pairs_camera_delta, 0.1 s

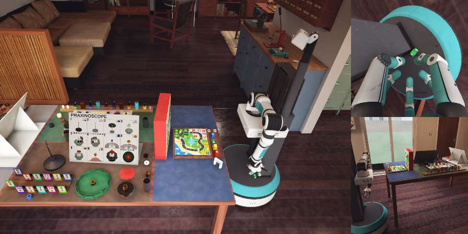R 649 426 1906, 30 46 84, -95 21 22, 44, tips 0 -30 146, 29 -9 146, 17 24 147, -17 24 146, -28 -9 147. Base. Camera 1880, 2 -80 -60

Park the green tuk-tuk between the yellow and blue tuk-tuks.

position x=-1 y=+15 z=+11 rotation rx=-0.1 ry=-0.1 rz=-0.1 grip=+1 thumb thumb_x=+0 thumb_y=+0 thumb_z=+0 index index_x=+0 index_y=+0 index_z=+0 middle middle_x=+0 middle_y=+0 middle_z=+0 ring ring_x=+0 ring_y=+0 ring_z=+0 little little_x=+0 little_y=-1 little_z=+0 | base forward=+0 left=+0 turn_left=+0.0
